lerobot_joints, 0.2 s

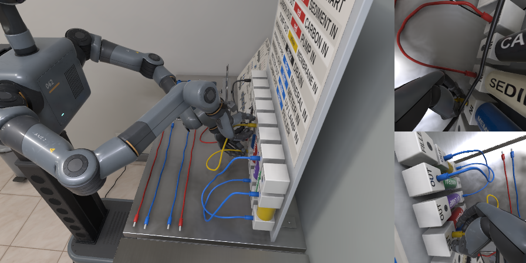R joints 64 40 -51 90 55 -70 -163, 752 -56 276, 79 54 -29, -14 -30 -94, 29, tips 17 24 124, 26 70 125, 6 69 125, -15 70 121. L joints 61 28 -75 71 41 -51 -148, 754 25 74, 83 -44 -34, 18 -36 91, 0, tips 11 -40 122, 25 -59 127, 6 -53 125, -13 -47 121. Torso joints 768. Base. Camera 663 -668 791, -10 74 -67, 99 10 -3
{"right_j1.pos": 63.8, "right_j2.pos": 40.4, "right_j3.pos": -51.0, "right_j4.pos": 89.7, "right_j5.pos": 54.8, "right_j6.pos": -69.7, "right_j7.pos": -163.0, "right_grip.pos": 30, "right_thumb_x.pos": 17.0, "right_thumb_y.pos": 24.1, "right_thumb_z.pos": 123.8, "right_index_x.pos": 25.6, "right_index_y.pos": 69.6, "right_index_z.pos": 124.5, "right_middle_x.pos": 5.6, "right_middle_y.pos": 69.5, "right_middle_z.pos": 124.6, "right_ring_x.pos": -14.6, "right_ring_y.pos": 70.0, "right_ring_z.pos": 121.3, "left_j1.pos": 61.3, "left_j2.pos": 28.4, "left_j3.pos": -74.6, "left_j4.pos": 71.3, "left_j5.pos": 41.4, "left_j6.pos": -51.2, "left_j7.pos": -147.9, "left_grip.pos": 0, "left_thumb_x.pos": 11.3, "left_thumb_y.pos": -39.8, "left_thumb_z.pos": 122.2, "left_index_x.pos": 24.5, "left_index_y.pos": -58.9, "left_index_z.pos": 126.7, "left_middle_x.pos": 5.6, "left_middle_y.pos": -53.5, "left_middle_z.pos": 125.3, "left_ring_x.pos": -12.6, "left_ring_y.pos": -47.4, "left_ring_z.pos": 121.3, "t1.pos": 767.7, "forward.pos": 0.0, "left.pos": 0.0, "turn_left.pos": 0.0}

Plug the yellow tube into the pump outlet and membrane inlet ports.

{"right_j1.pos": 63.7, "right_j2.pos": 40.8, "right_j3.pos": -50.8, "right_j4.pos": 90.6, "right_j5.pos": 54.7, "right_j6.pos": -70.1, "right_j7.pos": -162.6, "right_grip.pos": 30, "right_thumb_x.pos": 16.9, "right_thumb_y.pos": 24.3, "right_thumb_z.pos": 123.8, "right_index_x.pos": 25.3, "right_index_y.pos": 70.0, "right_index_z.pos": 124.6, "right_middle_x.pos": 5.6, "right_middle_y.pos": 70.2, "right_middle_z.pos": 124.7, "right_ring_x.pos": -14.3, "right_ring_y.pos": 70.4, "right_ring_z.pos": 121.4, "left_j1.pos": 61.2, "left_j2.pos": 28.7, "left_j3.pos": -74.5, "left_j4.pos": 71.7, "left_j5.pos": 41.4, "left_j6.pos": -51.2, "left_j7.pos": -148.0, "left_grip.pos": 0, "left_thumb_x.pos": 20.8, "left_thumb_y.pos": -69.4, "left_thumb_z.pos": 108.1, "left_index_x.pos": 22.6, "left_index_y.pos": -32.9, "left_index_z.pos": 115.6, "left_middle_x.pos": 5.6, "left_middle_y.pos": -43.3, "left_middle_z.pos": 120.1, "left_ring_x.pos": -12.7, "left_ring_y.pos": -47.2, "left_ring_z.pos": 121.3, "t1.pos": 767.8, "forward.pos": -0.1, "left.pos": 0.0, "turn_left.pos": 0.0}
